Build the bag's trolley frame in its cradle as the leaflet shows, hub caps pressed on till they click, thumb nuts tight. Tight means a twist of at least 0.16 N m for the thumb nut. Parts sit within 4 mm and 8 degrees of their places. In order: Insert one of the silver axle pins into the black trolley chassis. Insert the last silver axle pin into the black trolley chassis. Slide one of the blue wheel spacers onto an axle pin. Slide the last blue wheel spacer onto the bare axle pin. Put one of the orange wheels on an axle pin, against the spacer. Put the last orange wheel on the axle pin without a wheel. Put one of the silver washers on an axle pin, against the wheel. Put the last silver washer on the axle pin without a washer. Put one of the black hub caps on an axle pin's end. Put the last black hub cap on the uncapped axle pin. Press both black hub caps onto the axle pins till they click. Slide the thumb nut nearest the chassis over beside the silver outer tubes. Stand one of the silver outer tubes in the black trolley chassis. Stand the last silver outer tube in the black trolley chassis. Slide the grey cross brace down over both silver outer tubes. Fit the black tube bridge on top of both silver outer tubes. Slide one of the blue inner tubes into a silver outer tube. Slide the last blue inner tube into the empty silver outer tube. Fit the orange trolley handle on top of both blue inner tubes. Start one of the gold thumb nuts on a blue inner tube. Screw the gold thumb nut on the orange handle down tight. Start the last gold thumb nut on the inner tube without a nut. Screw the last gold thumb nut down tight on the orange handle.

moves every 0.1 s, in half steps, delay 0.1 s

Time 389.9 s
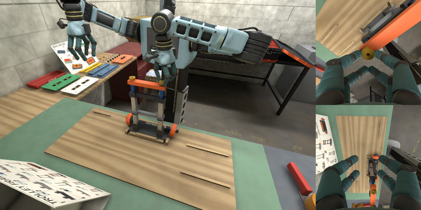C536 R423554414501600501529498596040t518472631i519528631m481528631r481472631e401519485 L510573397511599505457500590022t519518631i519480631m481492627r481507627e578533381

L504500482500642498500e502480504
L498500482500642498500e502488502
L494500484500642500500m500501500r500499500e502502500
L490500486500642500500e504510498
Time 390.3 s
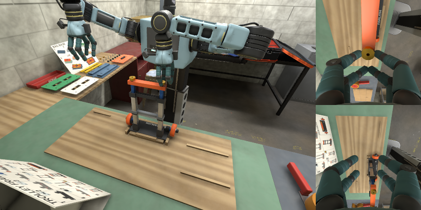C536 R423554414501600501529498596040t518472631i519528631m481528631r481472631e401519485 L510573394511599495538500593022t519518631i519480631m481493627r481507627e578530381

L488500488500642500500e502514498
L486500490500640500500e506516498
L486500492498626500500i501515495e506510500
L490500496498586500500t499492498i501514495m500501500r500500499e504506500
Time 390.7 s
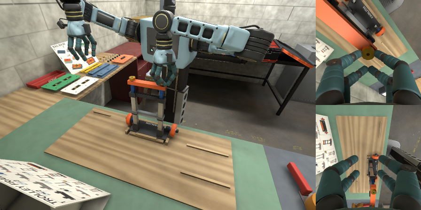C536 R423554414501600501529498596040t518472631i519528631m481528631r481472631e401519485 L508573391504599489594500535022t519518631i519480631m481492627r481507627e579532381

L496500500i501514495m500499500r500501500
L500500502500514500500i501514495
hold
L500500502i501514495m500501500
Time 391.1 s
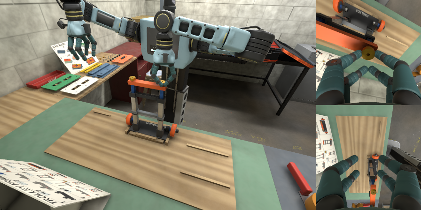C536 R423554414501600501529498596040t518472631i519528631m481528631r481472631e401518485 L507573391500599488600500507022t518519631i519480631m481492627r481508627e580533381

Li501513496m500501500r500499500
L502502502500492500500t500496499i500506498
L504500504500482500500t500501500i500499500m500499500r500501500
L508500506500448500500t500503500i500497500m500497500r500503500
L514500508500406500500t500505500i500496500m500495500r500505500
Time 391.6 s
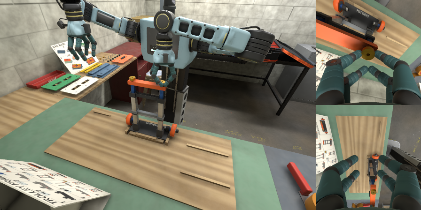C536 R423554414501600501529498596040t518472631i519528631m481528631r481472631e401519485 L507573391501599488599500511024t518519631i519479631m481492627r481508627e580533381

L518500510500372500500t500507500i500493500m500488502r500511502
L518500514500358500500t500504500i500495500m500488503r500513503e494486502
L514500518500354500500i500499500m500489503r500511503e494484502
L512498520500352500500m500493502r500508502e498482504
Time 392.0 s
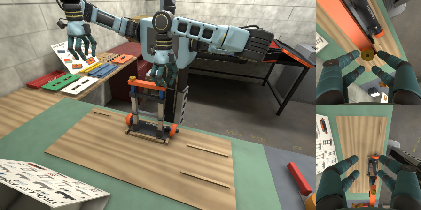C536 R423554414501600501529498596040t518472631i519528631m481528631r481472631e401519485 L509573392508599491573500568036t518526631i519474631m481482629r481517629e579532381

L508498522500352500500
L504498524500352500500
L498500522500352500500m500498500
L494500522500352502500
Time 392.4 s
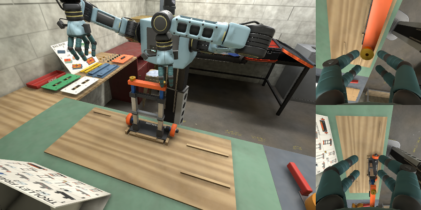C536 R423554414501600501529498596040t518472631i519528631m481528631r481472631e401519485 L511573395512599500495500600036t518526631i519474631m481476631r481524631e579529382

L490500520498352502500r500501500e510486506
L486498518498352502500e510486506
L484498514498352502500e510482508
L480498510498352502500e508482508
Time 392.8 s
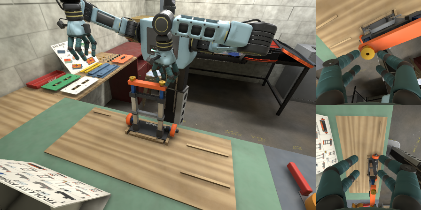C536 R423554414501600501529498596040t518472631i519528631m481528631r481472631e401518485 L509573399507599508420500560036t518526631i519474631m481474631r481525631e581527383

L480498504498352500500
L480498500500352500500
L482498494500352500500
L482498490498352500500e504478508
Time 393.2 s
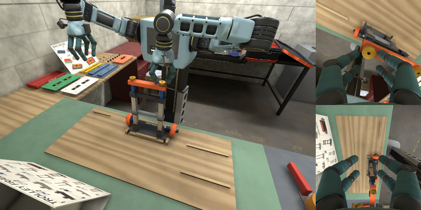C536 R423554414501600501529498596040t518472631i519528631m481528631r481472631e401519485 L505573400498600509403501478036t518526631i519474631m481474631r481526631e582524384

L486500488498352500500
L490498486498352500500
L494498482498352500500
L498498480500352500500
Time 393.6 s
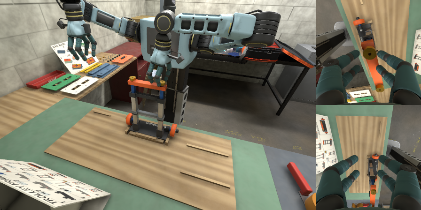C536 R423554414501600501529498596040t518472631i519528631m481528631r481472631e401519485 L502573397492600504454500411036t518526631i519474631m481474631r481526631e583521385

L502500480500352500500e498474510
L506500482500354500500e498472512
L506500488500388500500
L506498494500434500500
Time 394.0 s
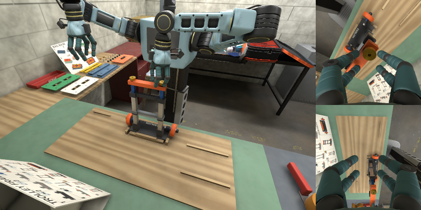C536 R423554414501600501529498596040t518472631i519528631m481528631r481472631e401519485 L502573393492600497539500408036t518526631i519474631m481474631r481526631e583517387

hold
hold
hold
L502500500t500497500i500503500m500502500r500498500
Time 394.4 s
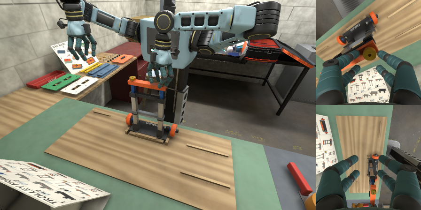C536 R423554414501600501529498596040t518472631i519528631m481528631r481472631e401519485 L503573392493600495564500423036t518526631i519474631m481474631r481526631e583516388

L502500498t500495500i500505500m500505500r500491500
Lt500495500i500505500r500496500
L502500500500508500500t500495500i500505500m500505500r500496500
L498500508500548500500t500495500i500505500m500504500r500496500
L494498514500594500500t501500500i500501500m500504500
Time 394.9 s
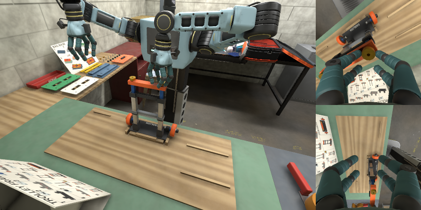C536 R423554414501600501529498596040t518472631i519528631m481528631r481472631e401519485 L503573392493600495563500422025t518521631i519479631m481479631r481520631e583516388

L494500520500630500500t500497499i500505498m500503499r500498499
L498500522500642500500t500493497i500511496m500507497r500493497e498520490
L502500524500646500500t500489496i500516494m500512495r500489495e498516492
L506500524500646500500r500489496
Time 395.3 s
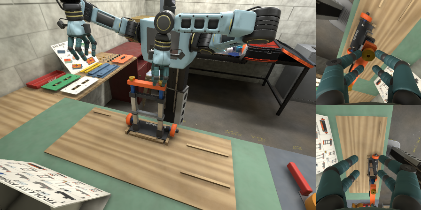C536 R423554414501600501529498596040t518472631i519528631m481528631r481472631e401519485 L502573395492600501494500400023t519519631i519481631m481485629r481514629e582520386

L510498524500648502500t500490497i500516495
L514498520500648502500m500503499
L518498516500648500500r500499500
L520500512500646500500e496518492
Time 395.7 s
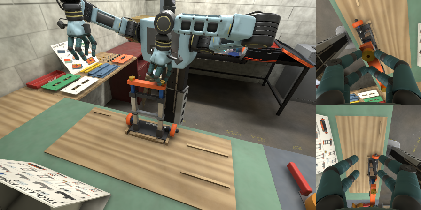C536 R423554414501600501529498596040t518472631i519528631m481528631r481472631e401519485 L503573398494600506427500432021t519519631i519481631m481493626r481507626e582523385

L522500508500646500500e496514494
L522498504500646500500e496514494
L522498498500646500500e496514494
L522498494500646500500e496516494
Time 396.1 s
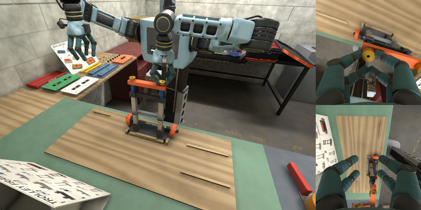C536 R422554414501600501529498596040t518472631i519528631m481528631r481472631e401519485 L507573399501600508401500512021t519519631i519481631m481493626r481507627e582526384

L520500490500648500500e496516494
L516500486500648500500e496516494
L512500484500648500500e494516494
L508498482500646500500e496512496
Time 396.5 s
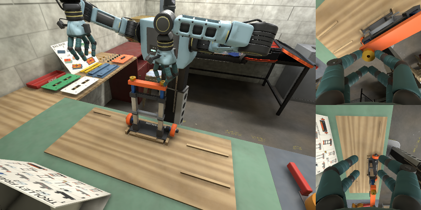C536 R422554414501600501529498596040t518472631i519528631m481528631r481472631e401518485 L510573397507600505445500583021t519519631i519481631m481493626r481507627e581528383

L504498480500646500500e496512496
L500498480500646500500e496512496
L496500482500646500500i501515495e496512496
L492500484500648500500i501515494e494514496
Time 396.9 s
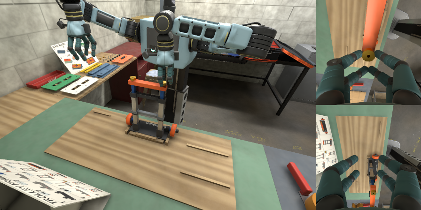C536 R422554414501600501529498596040t518472631i519528631m481528631r481472631e401519485 L510573393508600498527500596021t519519631i519481631m481493626r481507627e581530382

L488498486498648500500i501515494e496514496
L486498490500640500500i501515494e496514496
L488498494500598500500i502515495e496506498
L494500498500552500500i502515495
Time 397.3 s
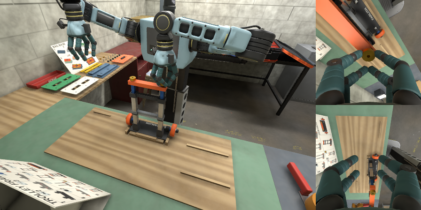C536 R423554414501600501529498596040t518472631i519528631m481528631r481472631e401518485 L508573390504600492591500542021t519519631i519481631m481493626r481507627e580533381

Li502515495
Lt499493498i502511496m500497501r500503501
Lt499495499i502507498m500494503r500506502
Li502507498
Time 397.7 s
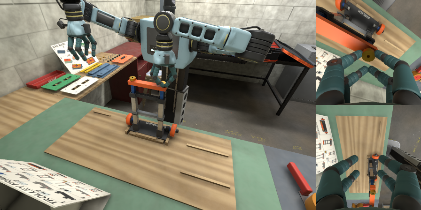C536 R423554414501600501529498596040t518472631i519528631m481528631r481472631e401519485 L507573390502600492598500521021t519519631i519481631m481492627r481507627e580533381

L502498502500494500500t500497499i501504499m500499500r500501500
L504498502500486500500t501500500i500501500m500504498r500496499
L506498504500458500500t501502500i500498500m500502498r500498499
L512500508500416500500t500504500i500496500m500498500r500502500
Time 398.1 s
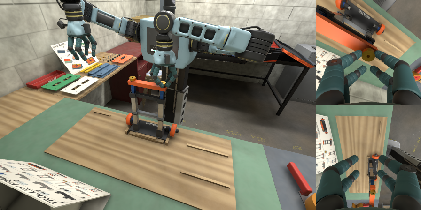C536 R423554414501600501529498596040t518472631i519528631m481528631r481472631e401519485 L507573390502600492597500523024t518520631i519480631m481489628r481511628e580533381

L514500512500382500500t500506499i500494499m500491501r500510501
L516500514500364500500t500504500m500488503r500512503
L512498516500358500500i500497500m500489503r500511503e502488502
L510498520500356500500i500499500m500492502r500508502e502484504
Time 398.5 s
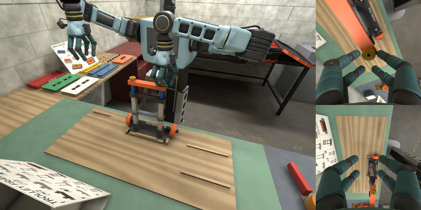C536 R423554414501600501529498596040t518472631i519528631m481528631r481472631e401519485 L509574391506600494568500573034t519525631i519475631m481484628r481517629e580532381

L506498520500356500500m500495501e502484504
L502498522500356500500m500497501r500503500e504486504
L498498520500356500500e504488504
L494498520500356500500r500501500e504488504
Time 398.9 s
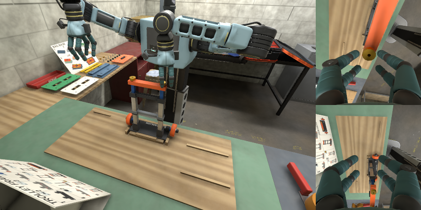C536 R423554414501600501529498596040t518472631i519528631m481528631r481472631e401518485 L511573394508600501490500600036t519526631i519474631m481476631r481524631e581529382

L492500518500356500500m500499500e504490504
L488498516500356500500e504488504
L486498514500356500500e504486506
L482498510500358500500e502484506
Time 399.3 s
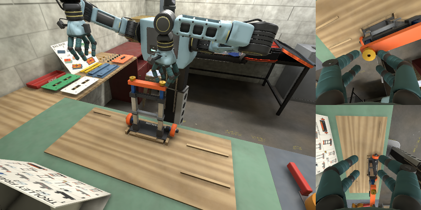C536 R423554414501600501529498596040t518472631i519528631m481528631r481472631e401518485 L509573397505600507419500558036t519526631i519474631m481475631r481525631e582527383

L482498506500358500500e502484506
L480498500500356500500e502486504
L482498496500356500500e502482506
L484498492500356500500
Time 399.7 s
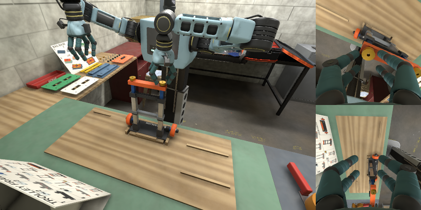C536 R423554414501600501529498596040t518472631i519528631m481528631r481472631e401519485 L506573398498600508402500478036t519526631i519474631m481474631r481525631e582525384

L486500488500356500500
L488500486500356500500
L492498484500356500500e500478508
L498498482500358500500e500476510
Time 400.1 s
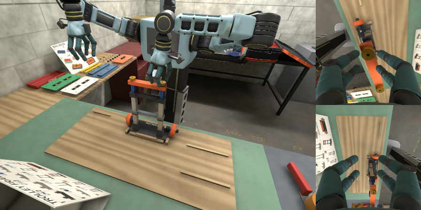C536 R423554414501600501529498596040t518472631i519528631m481528631r481472631e401519485 L503573396493600504452500412036t519526631i519474631m481474631r481525631e583522385

L502498482500358500500e500476510
L506498482500358500500e500478510
L506498486500382500500
L506498492498426500500
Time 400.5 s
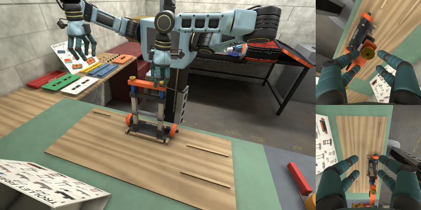C536 R423554414501600501529498596040t518472631i519528631m481528631r481472631e401519485 L502573393492600498533500406036t519526631i519474631m481474631r481525631e583518387

hold
hold
L502500502
hold
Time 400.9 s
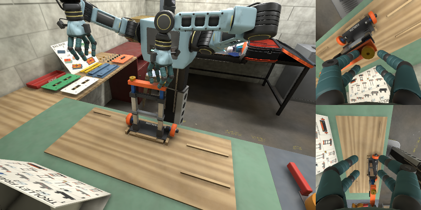C536 R423554414501600501529498596040t518472631i519528631m481528631r481472631e401519485 L503573391494600495562500421036t519526631i519474631m481474631r481525631e583516388

Lt500495500i500506500m500505500r500496500
Li500510500
L500500504t500495500i500505500m500505500r500496500
Lt500495500i500499500m500505500r500496500
L502502504500508500500t500499500i500498500m500505500r500496500
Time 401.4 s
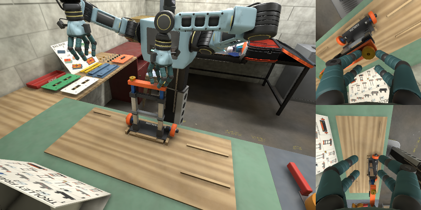C536 R423554414501600501529498596040t518472631i519528631m481528631r481472631e401519485 L503573391494600495562500421025t519521631i519480631m481479631r481522631e583516388

L500500510500548500500r500496500
L496500516500592500500t500497499i500505499m500503499r500498499
L496500520500628500500t500492498i500511497m500507497r500493498
L496500522500640500500t500489496i500516494m500512495r500488495e498520490
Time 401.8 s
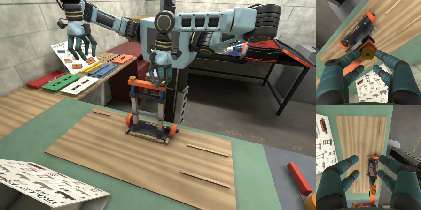C536 R423554414501600501529498596040t518472631i519528631m481528631r481472631e401519485 L503573393493600496542500409026t519520631i519478631m481483631r481517631e583518387

L502500524500644500500i500516495m500511496e498516492
L506500524500646500500t500490497i500516495m500508497r500492497
L510498522500646500500r500497499
L514498518500646500500m500502499
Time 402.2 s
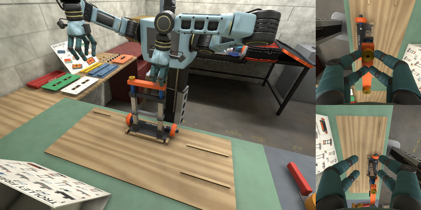C536 R423554414501600501529498596040t518472631i519528631m481528631r481472631e401519485 L502573396493600503461500408021t519517630i519480631m481494627r481507627e583521385

L518500514500646500500
L520500512500646500500e498516494
L522500508500644500500e498514494
L524498504500644500500e496512496
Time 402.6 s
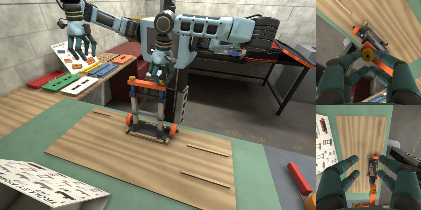C536 R423554414501600501529498596040t518472631i519528631m481528631r481472631e401519485 L505573399497600508405500469021t519517631i519480631m481494627r481507627e582525384

L522500498500646500500e496516494
L522500494500646500500e496518494
L520500490500646500500e494516494
L518498486500646500500e494512496
